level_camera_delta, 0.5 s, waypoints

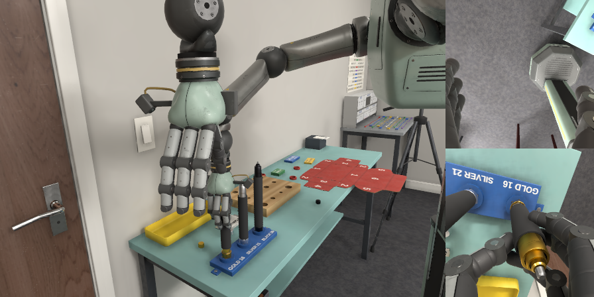R -16 420 767, 1 99 -13, -35 -11 -93, 19, tips 0 -12 141, 23 19 147, 0 25 148, -23 -11 138. L -34 157 407, -1 100 0, 32 0 95, 126, tips 0 76 145, 23 -74 147, 0 -74 147, -23 -74 147. Base. Camera 524, -1 26 97, 100 4 0

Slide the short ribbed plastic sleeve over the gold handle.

R503532507503500500485t500529482i500473489m500471490r500500499 L499500501500500500500 B500500500
